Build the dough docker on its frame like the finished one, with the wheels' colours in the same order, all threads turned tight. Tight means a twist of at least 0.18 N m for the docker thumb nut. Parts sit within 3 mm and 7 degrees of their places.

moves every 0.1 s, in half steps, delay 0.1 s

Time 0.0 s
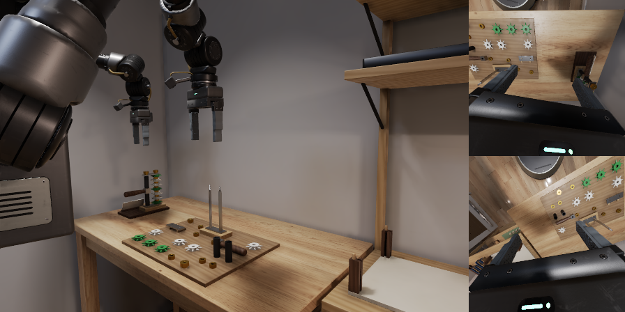C506 R479512444500600500444500583110e466419379 L408521540500600500444500583110e349439520

hold
B501500505
B504500517
R500500500 L500500500 B508500534
R499500504 L497502503 B512501549
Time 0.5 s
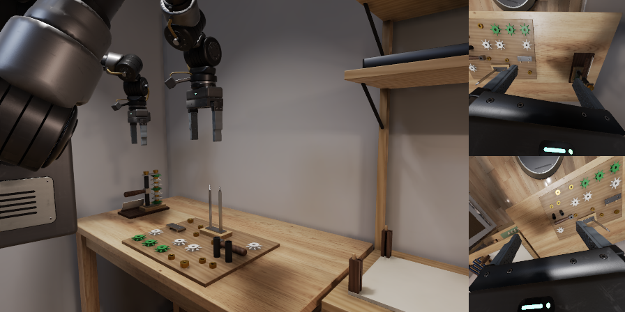C506 R478512446500600500442500581110e467419380 L404520541500600500442500581110e347438520

B514501561
B516501569
R497500503 L497500501 B517501573
B517501572
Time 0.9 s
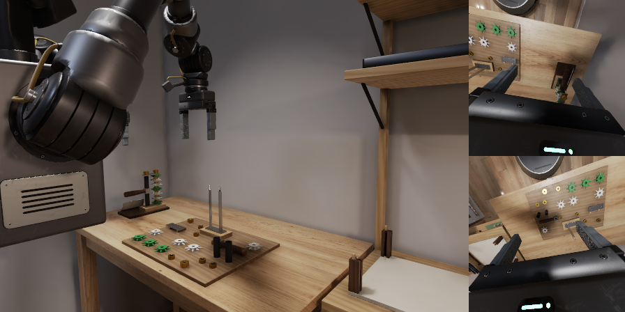C506 R470512467500600500428500570110e470419398 L380521547500600500428500570110e329439516

L499498497 B516501565
B513501554
R501500496 B510500541
L503498499 B506500525
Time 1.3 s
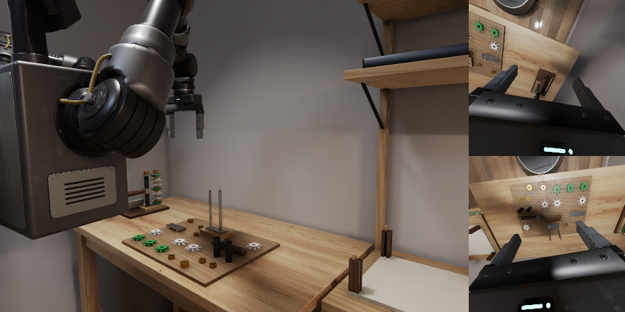C506 R458512486500600500417500556110e471419419 L355521548500600500417500556110e310439507

R504498495 L503498497
L508498497
L505498498
hold
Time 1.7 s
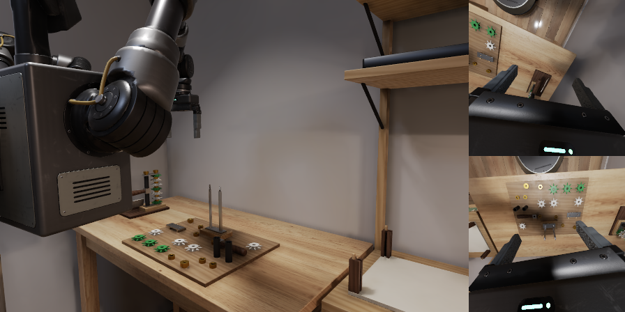C506 R457512488500600500415500553110e471419424 L352521547500600500415500553110e306439505

R500500500
hold
hold
R501500498
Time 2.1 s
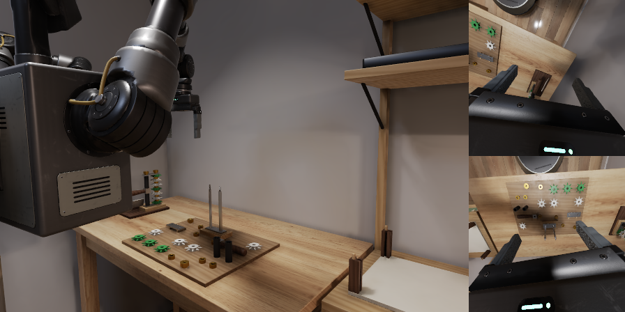C506 R457512488500600500415500553110e471419423 L352521548500600500415500553110e307439505

hold
hold
hold
hold
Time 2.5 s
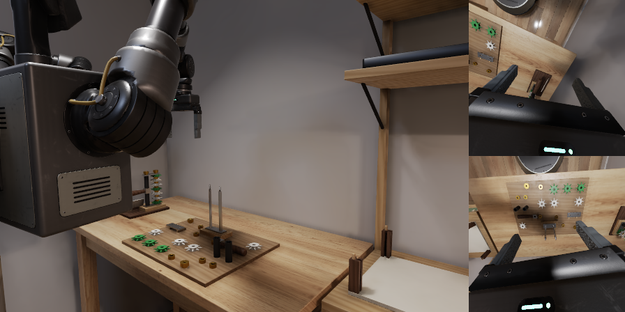C506 R457512488500600500415500553110e471419423 L352521547500600500415500553110e307439505

L497500501500502500500
L491500501501504498500
L484498502503508497500
L475498503504512495500
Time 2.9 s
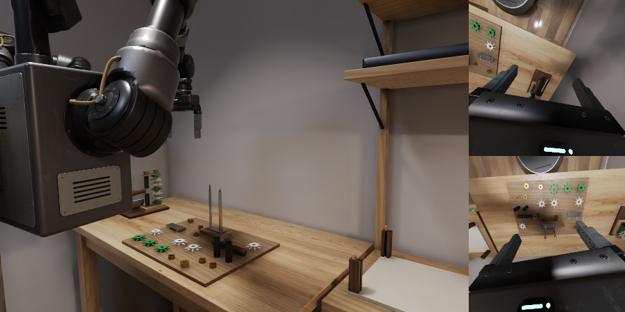C506 R457512488500600500415500553110e471419423 L351521548501600500416500555110e306439505

L468500504504516495500e469504481
L462504504505520493500e464506477
L458506503507526492500e455510473
L454508501507530492500e447518472
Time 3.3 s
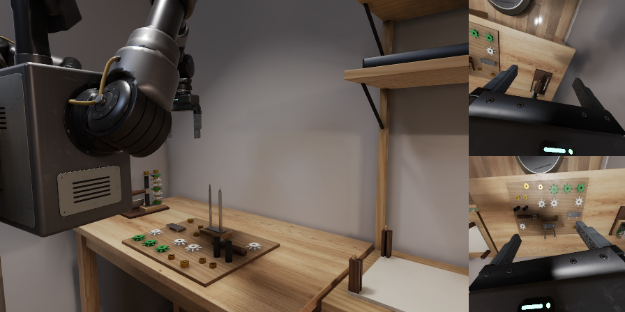C506 R457512488500600500415500553110e471419423 L344521549505600503424502565110e300440502

L452512500508534490500e443524471
L452518500511538489500e439532469
L454526497512542487500e437540468
L459532494513548488500e437546468
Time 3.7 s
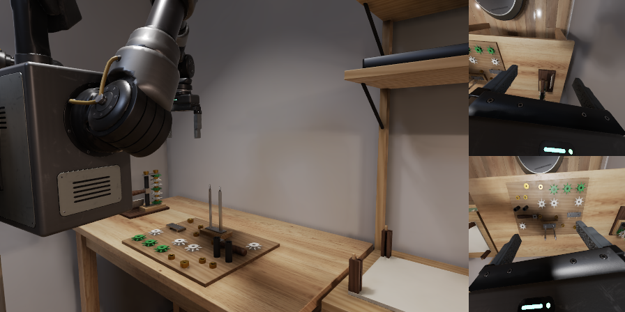C506 R457512488500600500415500553110e471419423 L335524549514599507442502581110e288445496

L466540493516552487500e438554471
L477546493519558486500e441562474
L490552492519560484500
L504558491523566486500
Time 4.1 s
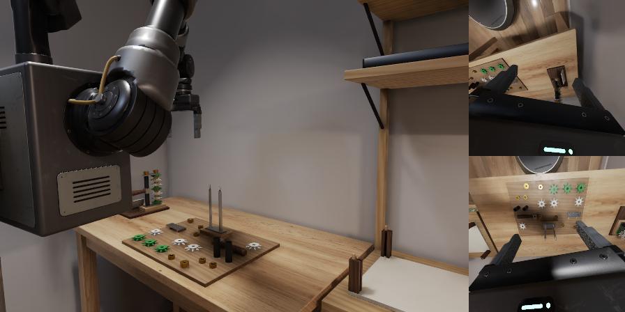C506 R457512488500600500415500553110e471419423 L329532548527596510476496597110e276455490

L519560490526570484500e458582492
L534560490530572484500e466588499
L551558490535574484500e474592507
L567554490538578485500e486588518
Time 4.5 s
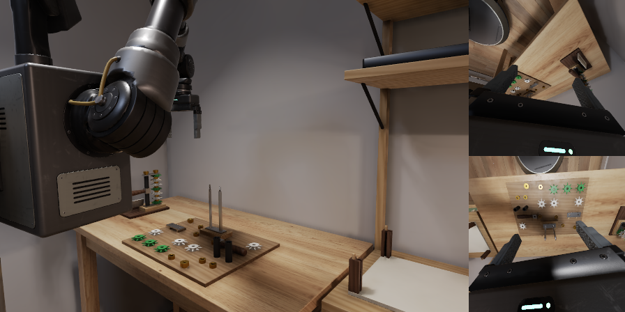C506 R457512488500600500415500553110e471419423 L334544546543590511521478595110e267472488

L582550490543582485500e496586526
L593542488545582486500e505582535
L602534487549582485500e514574540
L608526483553582487500e523562546
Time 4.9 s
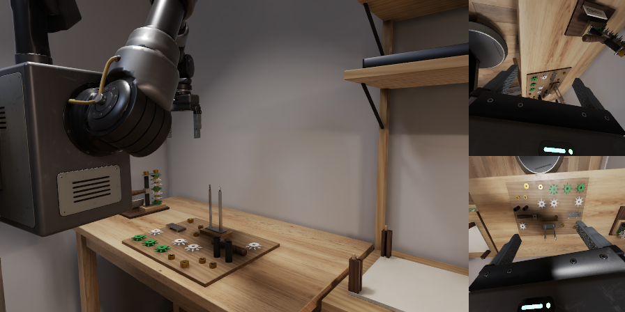C506 R457512488500600500415500553110e471419423 L350554543558581508563450560110e266489493

L610518479555580486500
Re500500500 L610508478557580486500e537544552
L609502475558578489500e541534553
L609494475563578489500e548522558
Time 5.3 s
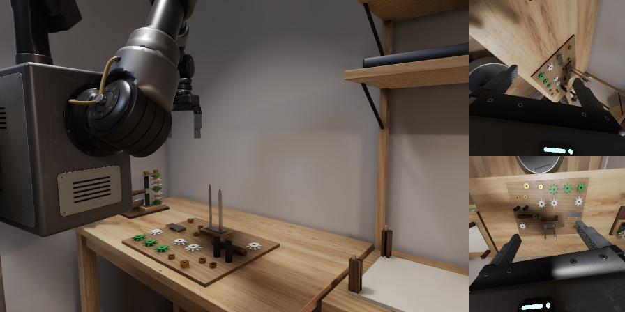C506 R457512488500600500415500553110e471419423 L371557539568574502574432499110e271501502

L602492472562576490500e551514555
L589488471559570492500e549506550
L581486470557566493500e550494548
L571486473554560494500e546486540
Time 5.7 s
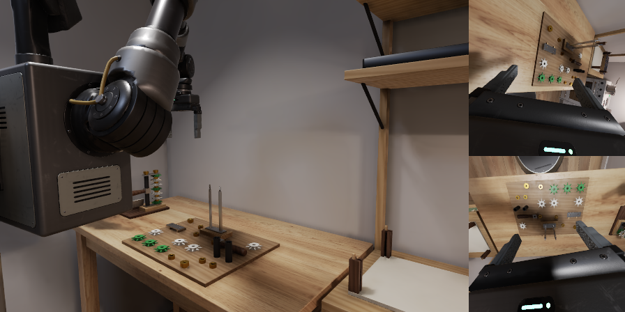C506 R457512488500600500415500553110e471419423 L391556534572569496552442438110e282504513

L562486473552556495500e545480538
L553486476549552496500e541476532
L545488479545548496500e538476528
L537490483540542497500e532476523
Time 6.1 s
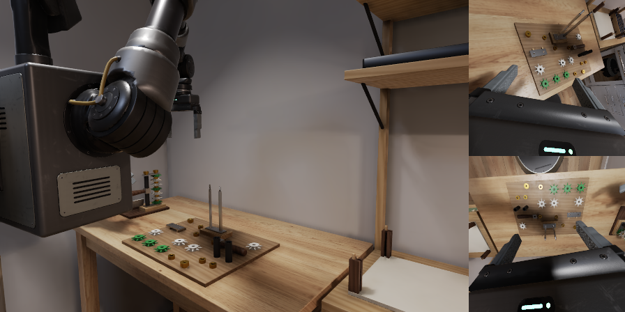C506 R457512488500600500415500553110e471419423 L403553529572569492520469407110e291500521

L530490484535536499500e529476520
L523492486530530499500e526478515
L518492488524524499500e522480511
L514494493520520499500e516482509
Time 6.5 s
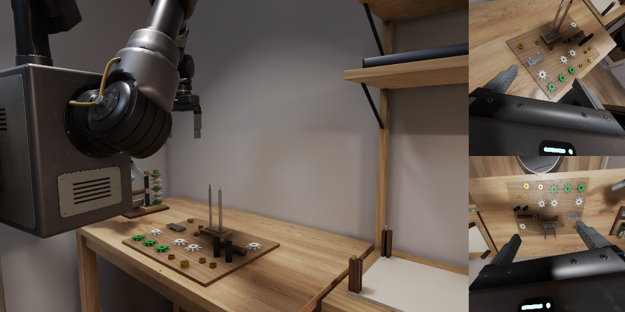C506 R457512488500600500415500553110e471420423 L409551526571570491496492400110e297496525

L509498495513514501500
L505498498508508501500
hold
hold
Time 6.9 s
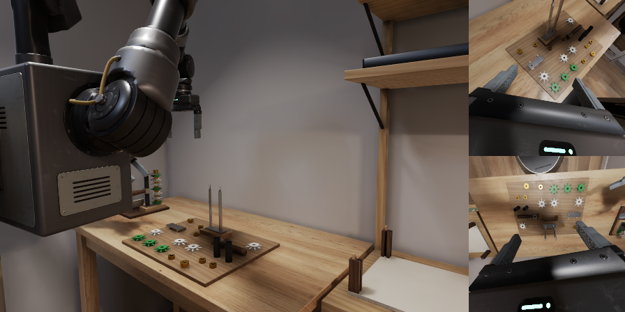C506 R457512488500600500415500553110e471419423 L410551525570571491487500401110e300493526

hold
R511520489494516504460 L509520484500508500460
R522542479488534508460 L518542466500518500460
R533564470484550513460e581538524 L529568449500526500460
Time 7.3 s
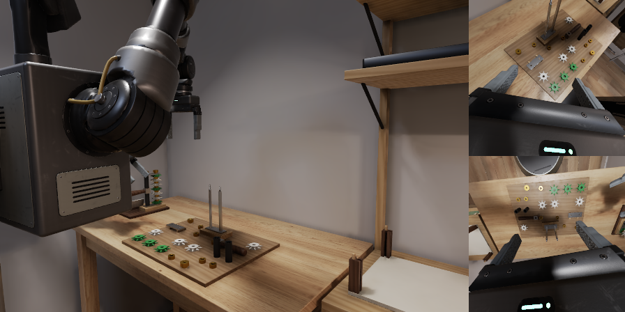C506 R458514486498600498419500559110e472420424 L411553523570571489484500401102e301493527

R541574469485560516460e611554523 L537578441498532499472
R541578467485564520460e635572518 L539586436498536499500
R540580464487566523460e640582507 L538588431500538500500
R538578466488564523470e639592491 L537588431500536500500
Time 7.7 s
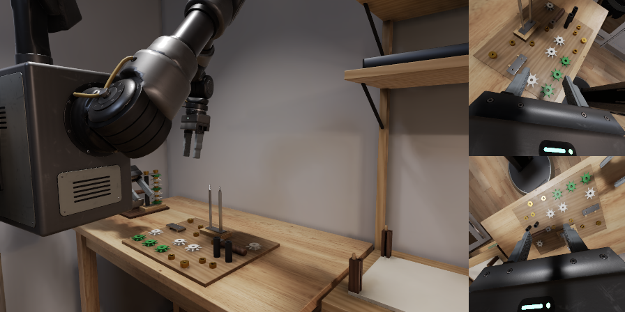C506 R465529480484598491449500586056e493430428 L418568511566571473463500407066e310501531

R535578467491564522500e632594478 L535588430500536500500
R536576469495564524500 L532588435500536500500
R535576471497564525500 L529586443501534498500
R537576472500564526500e612608435 L518572460501526498500e560538507
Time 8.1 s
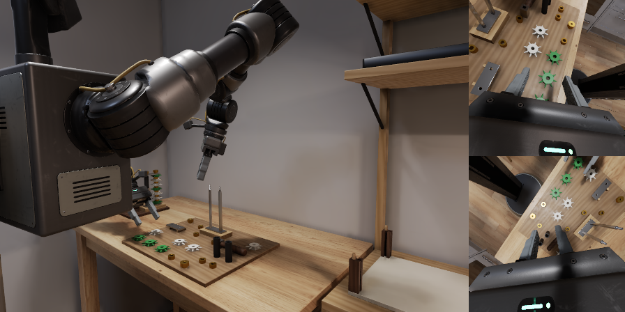C506 R472545474465594497492500600033e519448424 L425586498557571458441500420066e326511536

R538576474503564525500e605612421 L509556478500516500500
R540574475506564524500 L502530494500508500500
R540574475508562523500 L499512497
R539574477513564522500e567616393
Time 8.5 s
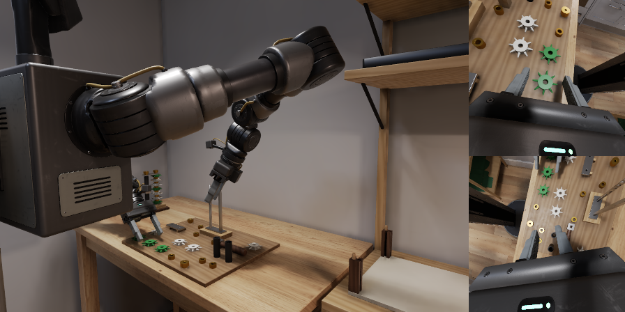C506 R480560469453586518535500594033e539469409 L427596494552570452432500426066e335517536

R541576478514564523500e554620388
R542578480515564521500e540612389
R541576484517560517500
R529566488514548512500
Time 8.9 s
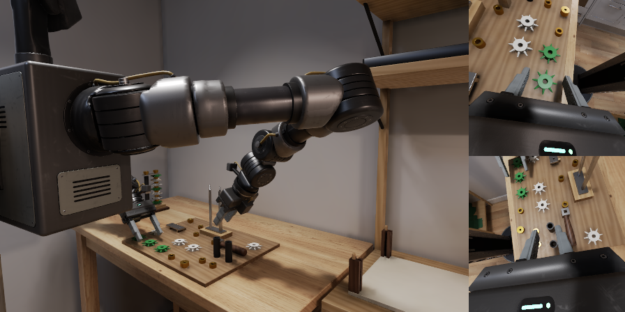C506 R488575465455576546572500570033e550491388 L426596494552570452432500426066e335517536

R516552493510532506500
R504530500506516502500
hold
hold
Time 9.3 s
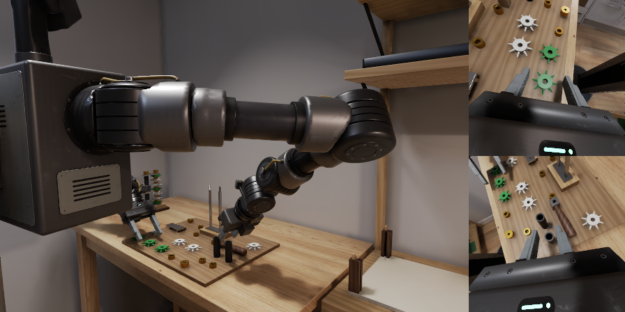C506 R492584464462571559584500554033e551504378 L426596494552570452432500426066e335517536

hold
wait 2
R500514500
R500528500
R501544498
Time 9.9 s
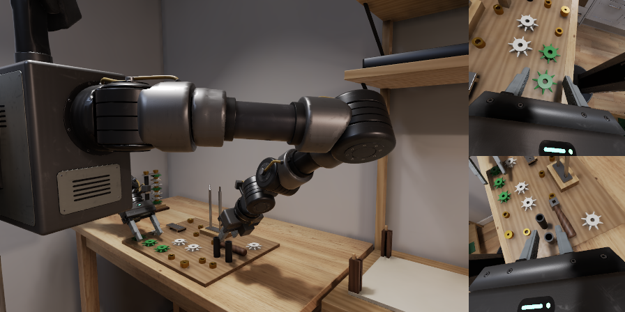C506 R492585464462571559584500554033e551504378 L426596494552570452432500426066e335517536

R502548501
R500544500
R500530500e496532499
R500518500e499524493
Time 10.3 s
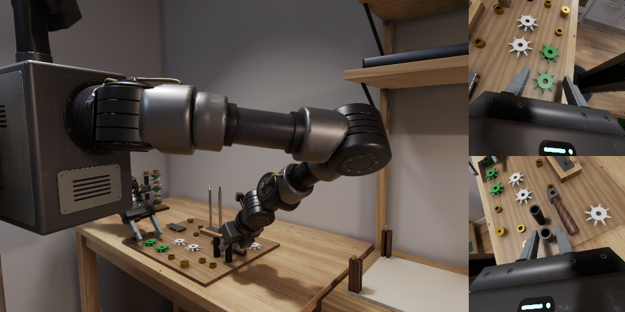C506 R492594464462571559584500554033e550510380 L426596494552570452432500426066e335517536

R501510498e498516495
R500502500e500500500
hold
hold
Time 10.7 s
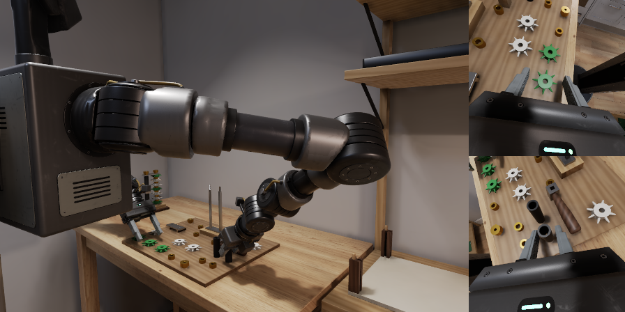C506 R492596464462571559584500554033e550513379 L426596494553570452432500426066e335517536

R500500500500500500479
hold
hold
hold
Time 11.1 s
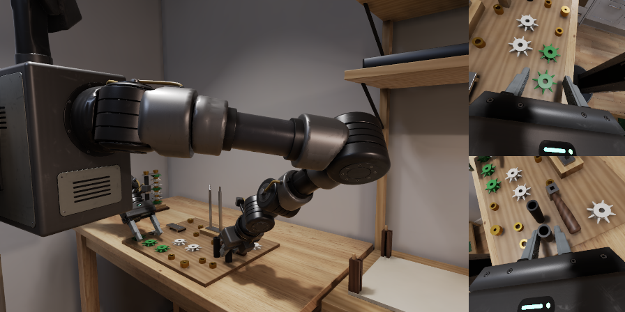C506 R492596464462571559584500554022e550513379 L426596494552570452432500426066e335517536

hold
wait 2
R498490499
R498480499
R500464500
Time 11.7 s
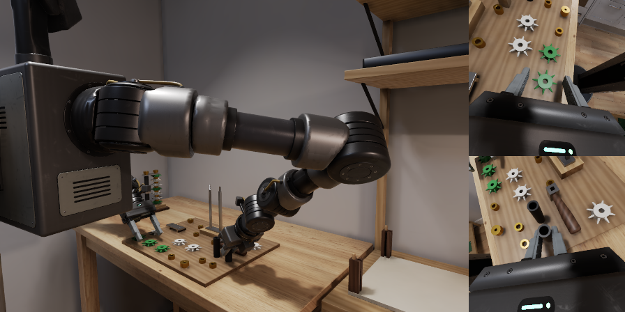C506 R492595464462571559584500554020e550513379 L426596494552570452432500426066e335517536

R499452502
R500438506
R498430514
R494416530e503444520
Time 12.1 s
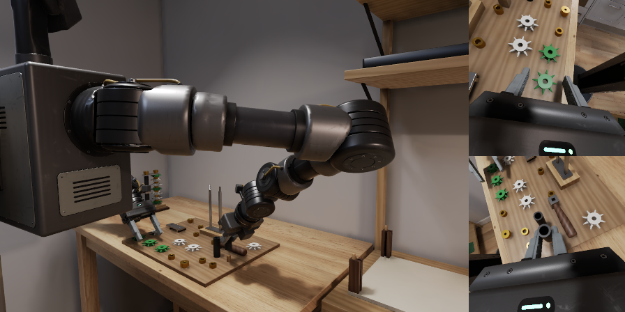C506 R492585464462571560584500554020e550508377 L426596494552570452432500426066e335517536

R491404548 L500500500
R489400565
R485404576
R483412584
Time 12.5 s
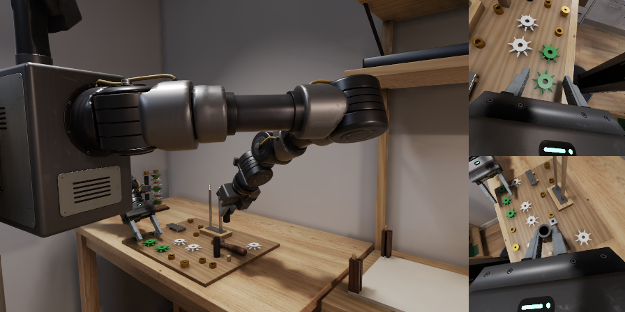C506 R490567474462571559584500554020e550497383 L426596494552570452432500426066e335517536

R484418588e477438579
R483426595
R483434601
R481450607
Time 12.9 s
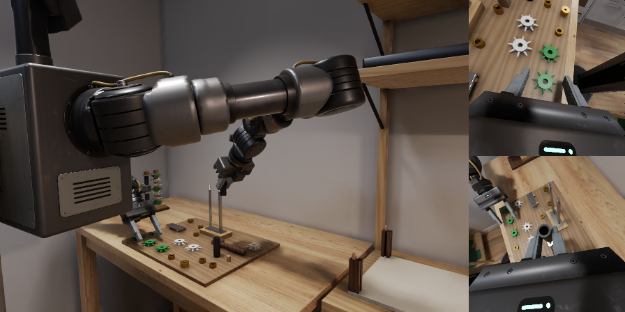C506 R487551492462571559584500554020e547485399 L426596494552570452432500426066e335517536

R482468605
R486496583
R491516555
R496520526
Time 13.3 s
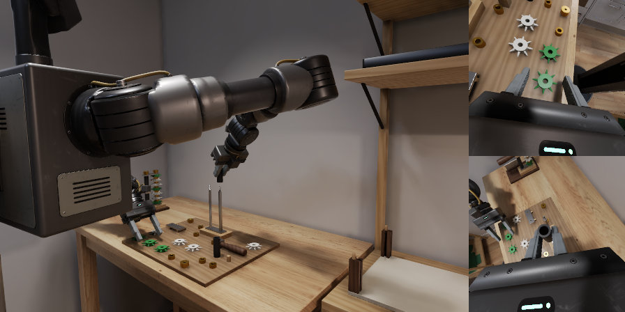C506 R484546511462571559584500554020e539481415 L426596494553570452432500426066e335517536

R499510508
R502502501
hold
hold
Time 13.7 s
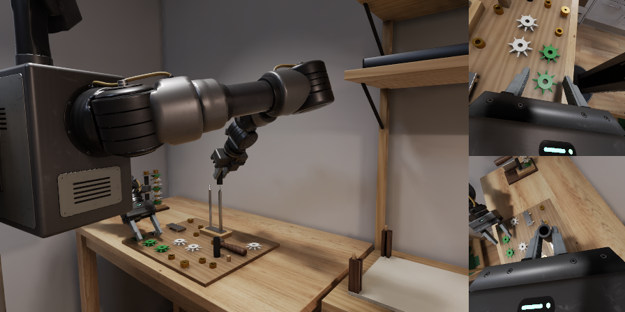C506 R484548513462571559584500554020e538483419 L426596494552570452432500426066e335517536

hold
hold
R501502498
R499506497
R498518499
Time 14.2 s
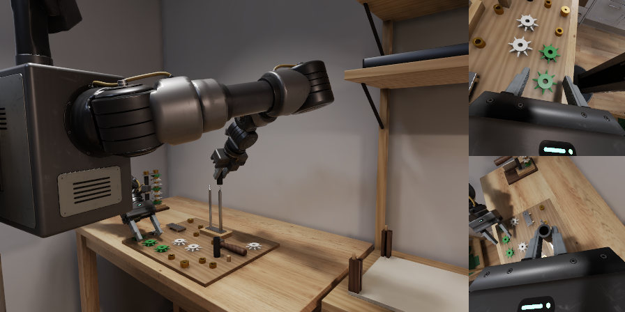C506 R484549513462571559584500554020e538483419 L426596494552570452432500426066e335517536

R500526500
R500526500
R502518501
hold
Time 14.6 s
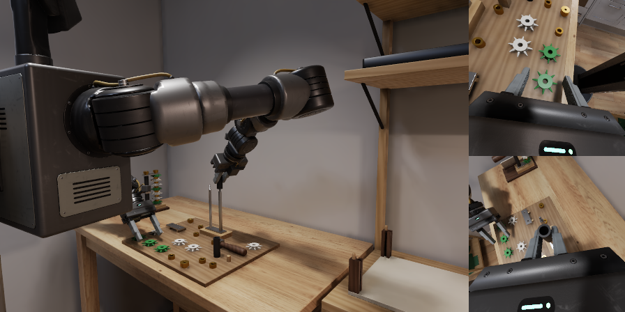C506 R483553513462571559584500554020e538486419 L426596494552570452432500426066e335517536

hold
hold
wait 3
R498502499
R498504499
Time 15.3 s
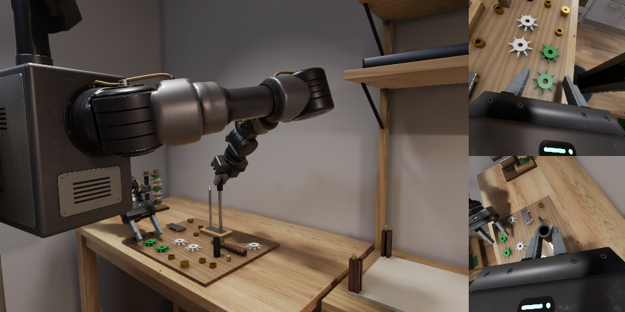C506 R484554513462571559584500554020e539487419 L426596494552570452432500426066e335517536

R498506499e499498502
R500508500e499498502
R500510500
R500510500
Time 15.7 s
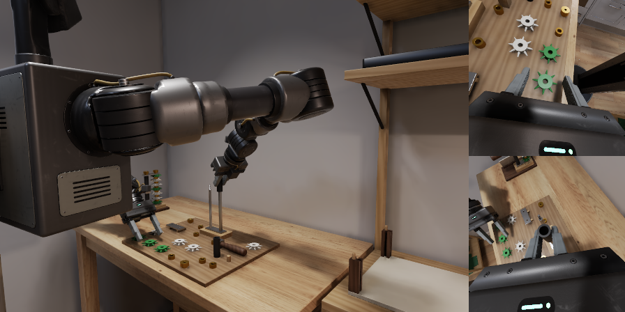C506 R483555513462571559584500554020e538486420 L426596494553570452432500426066e335517536

hold
hold
hold
R501514498
R501534498
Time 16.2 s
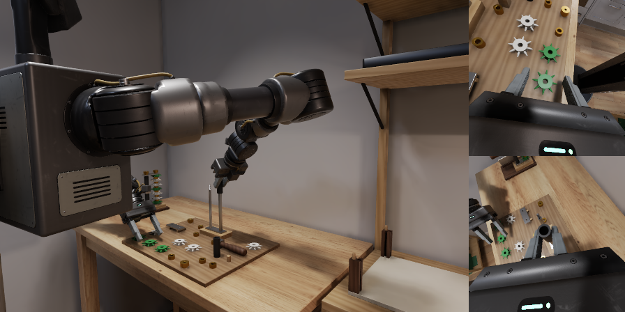C506 R483556514462571559584500554020e538487420 L426596494552570452432500426066e335517536

R501562498
R500578500
R500592500
R500596500
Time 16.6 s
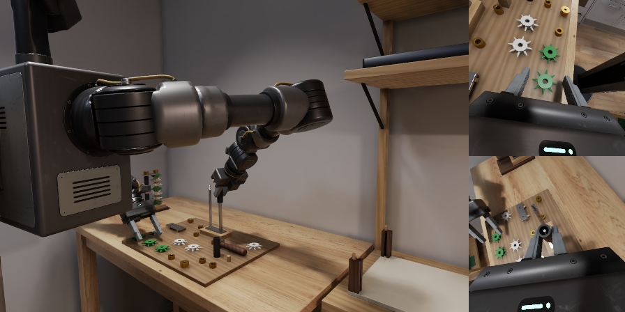C506 R484567513462571559584500554020e538494421 L426596494552570452432500426066e335517536

R498594499e490560513
R500582500e489554511
R500564500e490542509
R500544500502500501510e494530504
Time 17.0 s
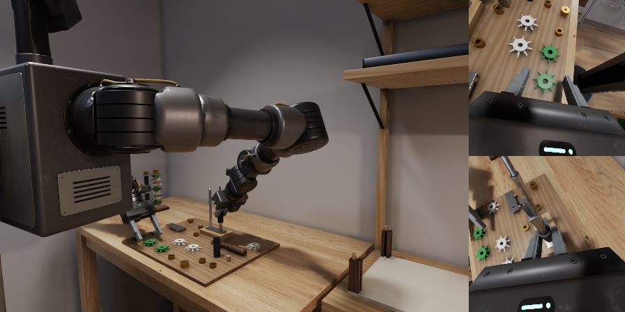C506 R483585514462571559584500554020e537506423 L426596494552570452432500426066e335517536

R499522497500500500508e497518503
Re500506500
R500498500
hold
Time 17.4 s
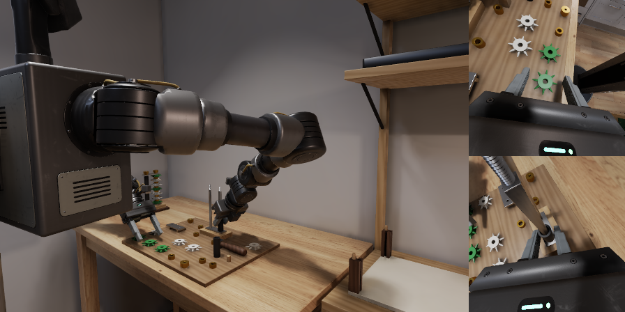C506 R483591513462571559584500554028e536511424 L426596494552570452432500426066e335517536

hold
hold
R513488479 L500510500
R526480457 L498518499
R534484427 L499522497
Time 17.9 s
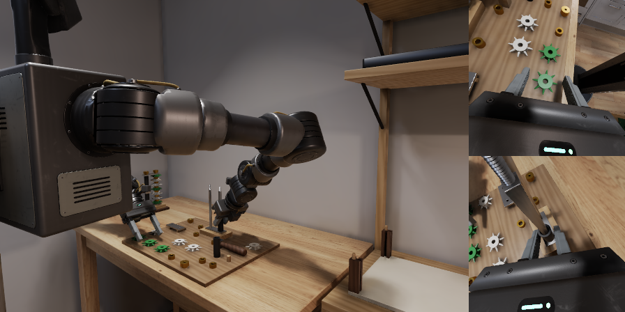C506 R484590512462571559584500554028e537510423 L426597494553570452432500426066e335518536

R523498410502498501504 L501516498
R483510409502486501500 L500512500
R438516419500474500500e510506476 L500508500502500501480
R405514430498466499500e499504504
